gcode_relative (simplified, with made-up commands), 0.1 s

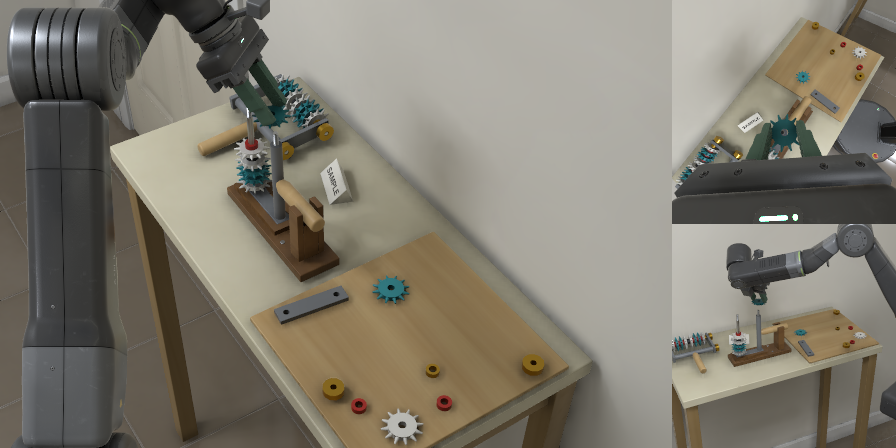R 641 215 242, 17 -52 -84, -95 -31 0, 34. Camera -207 -527 1102, 58 43 -70, 59 -80 0

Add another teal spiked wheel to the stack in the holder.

G91 G1 X7.9 Y16.9 Z0.2 A0.0 B0.0 C1.6 S1.2
